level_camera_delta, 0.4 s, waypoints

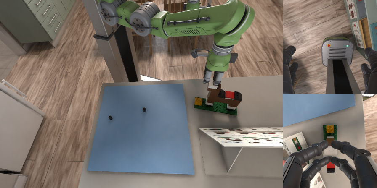R 212 508 386, 1 100 -1, 28 1 96, 4, tips 19 -10 147, 18 10 147, -18 9 146, -18 -9 147. L 220 578 848, 0 100 0, -42 0 -91, 126, tips 18 74 147, 18 -74 147, -18 -74 147, -18 74 147. Base. Camera 1565, -11 83 55, 99 13 0

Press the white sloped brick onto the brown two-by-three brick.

R500493500501500501501t500500500i500500499m500502501r500497501 L500500500 B501500500
